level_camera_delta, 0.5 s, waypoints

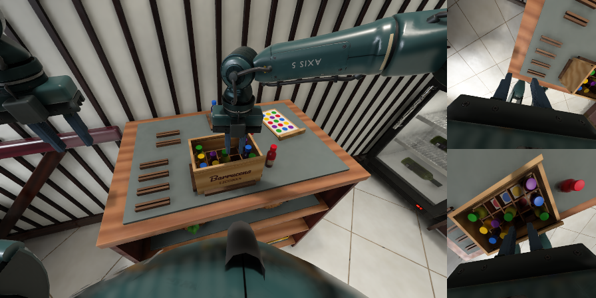R 30 323 324, -1 100 0, 100 1 0, 24. L -307 234 254, 0 100 0, 94 0 34, 40. Base. Head 5 45. Camera 467, 0 71 71, 100 0 0

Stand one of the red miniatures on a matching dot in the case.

R627509552500500499516 L500500500 B500500500 E499500
